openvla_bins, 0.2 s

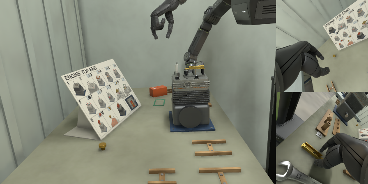R 360 -33 1572, 8 96 27, -17 28 -94, 14, tips 12 21 105, 13 57 105, 5 37 62, -9 34 55, -18 33 50. L 80 -189 810, 8 96 27, 99 -5 -11, 14, tips 12 -21 104, 12 -59 106, 5 -37 62, -8 -33 56, -18 -33 50. Base. Camera 1184, -8 -96 -27

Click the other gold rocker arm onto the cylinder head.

128 129 128 128 128 128 43 128 128 128 128 128 128 128 128 128 128 128 128 128 128 128 128 128 128 128 128 128 46 128 128 128 128 128 128 128 128 128 128 128 128 128 128 128 128 128 128
